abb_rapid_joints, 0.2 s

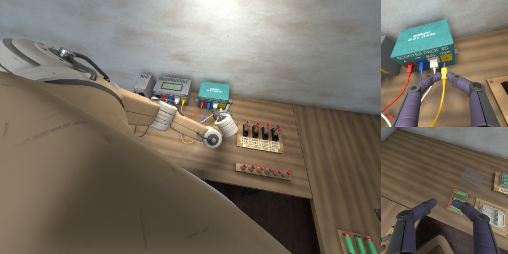R joints 27 46 -62 119 54 -96 132, 425 -380 1017, 52 -37 -77, -58 -82 0, 31, tips 0 -24 146, 0 24 146. L joints 32 12 -79 69 60 -75 130, 489 255 903, 61 46 -64, 49 -86 -15, 5, tips 0 11 145, 0 -11 146. Torso joints 659. Base. Head 45 60. Camera 63 46 1512, 35 36 -86, 71 -70 0
T_ROB_R: MoveAbsJ [27.1,46.5,-61.8,118.7,53.8,-96.3,132.0], vmax, fine, tool0;
T_ROB_R: g_MoveTo 31.2;
T_ROB_R: Set_thumb [0.0,-24.0,146.1];
T_ROB_R: Set_index [0.0,23.8,146.4];
T_ROB_L: MoveAbsJ [32.1,11.8,-79.1,68.6,60.4,-74.9,129.9], vmax, fine, tool0;
T_ROB_L: g_MoveTo 5.3;
T_ROB_L: Set_thumb [0.0,10.5,144.7];
T_ROB_L: Set_index [0.0,-11.4,145.9];
Set_torso [658.7];
Set_base [0.0,0.0,0.0];
Set_head [45.3,59.6];

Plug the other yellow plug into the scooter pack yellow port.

T_ROB_R: MoveAbsJ [27.2,46.6,-62.0,118.8,53.7,-96.3,132.2], vmax, fine, tool0;
T_ROB_R: g_MoveTo 31.4;
T_ROB_R: Set_thumb [0.0,-23.4,145.6];
T_ROB_R: Set_index [0.0,24.1,146.5];
T_ROB_L: MoveAbsJ [33.0,2.1,-70.1,49.5,50.4,-68.9,137.9], vmax, fine, tool0;
T_ROB_L: g_MoveTo 0.0;
T_ROB_L: Set_thumb [0.0,-25.9,118.1];
T_ROB_L: Set_index [0.0,39.6,100.0];
Set_base [0.2,0.1,0.0];
